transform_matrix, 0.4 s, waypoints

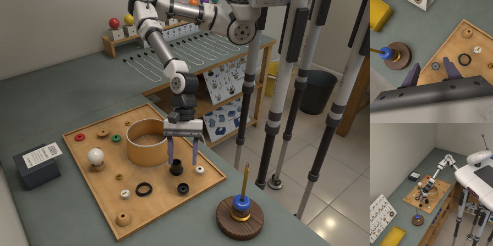R 518 416 155, 12 52 -85, 97 -23 0, 59. Base. Camera 580 1016 762, -10 -78 -61, -99 14 -3
matrix: 0.194 0.974 0.120 0.518 0.824 -0.228 0.519 0.416 0.532 -0.002 -0.846 0.155; gripper: 0.059
base: 0.000 0.000 0.000

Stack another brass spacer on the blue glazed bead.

matrix: 0.216 0.973 0.077 0.657 0.922 -0.229 0.313 0.325 0.322 0.003 -0.947 0.163
